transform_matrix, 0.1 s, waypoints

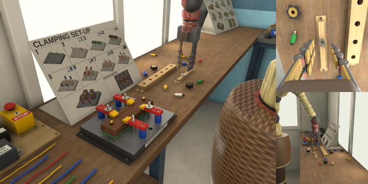R 491 -241 65, 1 0 -100, 100 10 1, 38. Base. Camera 7 630 460, 59 -65 -49, -75 -67 -1
matrix: -0.096 0.995 0.006 0.491 0.995 0.096 0.000 -0.241 0.000 0.006 -1.000 0.065; gripper: 0.038
base: 0.000 0.000 0.000

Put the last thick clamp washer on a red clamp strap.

matrix: -0.096 0.995 0.006 0.491 0.995 0.096 -0.001 -0.238 -0.001 0.006 -1.000 0.063; gripper: 0.039
